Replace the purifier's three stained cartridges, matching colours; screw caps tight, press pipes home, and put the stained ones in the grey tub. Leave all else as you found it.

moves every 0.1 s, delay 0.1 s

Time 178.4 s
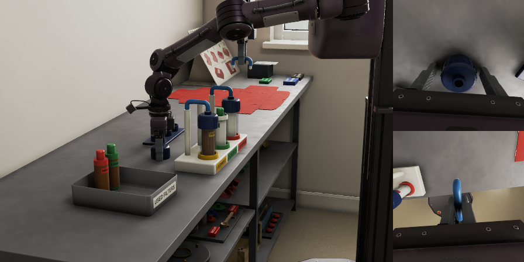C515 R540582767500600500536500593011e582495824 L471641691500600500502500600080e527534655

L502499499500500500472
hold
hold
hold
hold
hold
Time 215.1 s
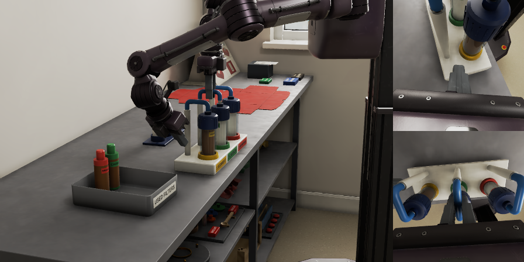C515 R510597691499600501536500593011e536495754 L491620656543576548575500434000e530530621

R501511501499500500500
R501514501
R501518501
R501518502501500499500
hold
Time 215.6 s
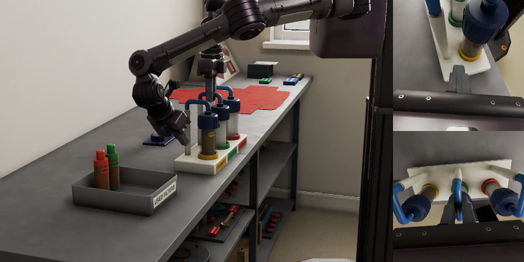C515 R510598691498600499537501593011e535496754 L492620657542577548575500434000e529530621

hold
hold
R501513502
R501508502
R501502502
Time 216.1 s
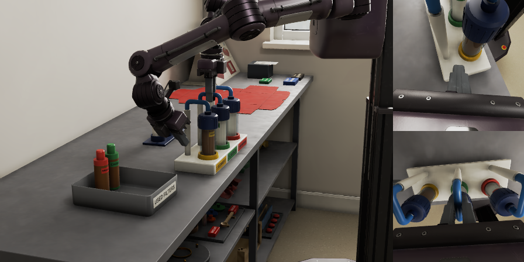C515 R510598691499600500537500593011e535496754 L491621657543576548575500434000e529530622

R501498501
R501497501
hold
hold
hold
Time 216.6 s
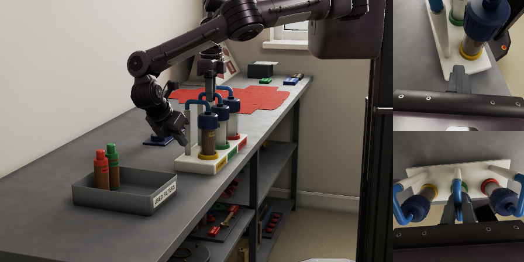C515 R510598691499600501536500593011e535496754 L491620656543576548575500434000e530530621

R502499501
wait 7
R501499501500500500524
hold
hold
hold
hold
